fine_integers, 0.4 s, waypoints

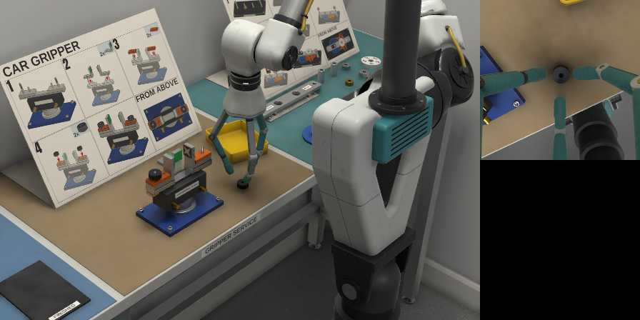R 371 -53 43, 0 0 -100, -86 -51 0, 36, tips 0 -24 200, 21 12 199, -22 12 200. Camera -554 968 976, 56 -62 -55, -73 -69 2
37081,-5295,4347,27268,-15576,-9,3624,0,-2449,19975,2100,1212,19937,-2152,1237,19964

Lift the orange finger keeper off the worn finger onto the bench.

37499,-4338,14254,27280,-15595,-29,3592,0,-2454,19972,2140,1258,19931,-2118,1227,19955
